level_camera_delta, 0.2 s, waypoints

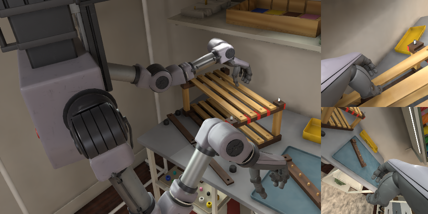R 232 652 565, 22 93 -30, 82 -1 57, 42, tips 15 18 124, 23 75 126, 5 75 126, -11 40 66, -27 38 59. L 307 691 1231, 6 100 -7, -91 3 -41, 35, tips 15 -22 124, 23 -72 125, 5 -72 125, -13 -72 122, -34 -73 109. Base. Camera 924, -6 54 84, 99 11 0

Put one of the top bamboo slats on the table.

R498499500500500500500t500500500i500500500r500500500l500500500 L507504509501500499501t500501500i500500500m500500500r500500500l500500500 B500500500
